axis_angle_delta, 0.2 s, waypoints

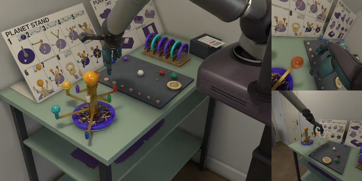R 548 159 141, 0 0 -100, 82 -57 0, 51, tips 15 14 125, 24 79 125, 6 79 125, -10 40 65, -21 39 59. Base. Camera -308 833 764, 60 -57 -56, -69 -72 0

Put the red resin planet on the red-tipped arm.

position: -1.2 -8.4 -2.3; rotation: 0.00 0.01 -1.00 8.8; gripper: 5.1; thumb: 0.0 -0.1 0.0; index: 0.0 0.0 0.0; middle: 0.0 0.0 0.0; ring: 0.0 0.0 0.1; little: 0.0 0.0 0.0
base: 0.0 0.0 0.0
